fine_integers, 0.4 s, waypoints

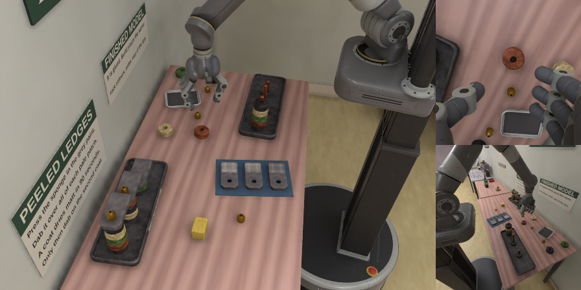R 581 176 154, -1 -1 -100, 88 48 -1, 68, tips 0 -46 176, 30 45 178, 0 45 179, -30 44 178. Base. Camera 183 1253 1027, 22 -69 -69, -95 -32 2
58065,17588,15356,-15956,-27009,144,6784,0,-4612,17598,3034,4452,17777,0,4502,17865,-3035,4428,17775,0,0,0

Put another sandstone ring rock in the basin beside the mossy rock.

70337,23078,8818,-15975,-27061,-14,6827,0,-4652,17601,3034,4488,17781,0,4464,17861,-3034,4404,17754,2,0,4
